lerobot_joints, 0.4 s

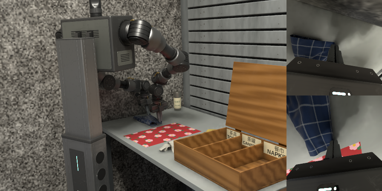R joints 63 9 -109 76 -55 -30 92, 489 -77 29, 18 2 -98, 87 -47 15, 2. L joints 30 -10 -11 51 4 -74 75, 607 96 26, 14 -7 -99, 89 -42 16, 2. Torso joints 919. Base. Camera -1254 -1230 639, 79 58 -21, 58 -81 -6
{"right_j1.pos": 62.9, "right_j2.pos": 8.9, "right_j3.pos": -109.3, "right_j4.pos": 76.4, "right_j5.pos": -54.7, "right_j6.pos": -29.8, "right_j7.pos": 91.8, "right_grip.pos": 1, "left_j1.pos": 30.3, "left_j2.pos": -10.3, "left_j3.pos": -11.5, "left_j4.pos": 51.5, "left_j5.pos": 4.5, "left_j6.pos": -74.3, "left_j7.pos": 75.1, "left_grip.pos": 1, "t1.pos": 918.9, "forward.pos": 0.0, "left.pos": 0.0, "turn_left.pos": 0.0}

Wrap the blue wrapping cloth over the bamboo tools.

{"right_j1.pos": 62.9, "right_j2.pos": 9.1, "right_j3.pos": -109.3, "right_j4.pos": 74.8, "right_j5.pos": -53.8, "right_j6.pos": -28.8, "right_j7.pos": 90.2, "right_grip.pos": 0, "left_j1.pos": 30.9, "left_j2.pos": -10.5, "left_j3.pos": -11.4, "left_j4.pos": 50.1, "left_j5.pos": 4.5, "left_j6.pos": -73.4, "left_j7.pos": 75.2, "left_grip.pos": 0, "t1.pos": 918.9, "forward.pos": 0.0, "left.pos": 0.0, "turn_left.pos": 0.0}
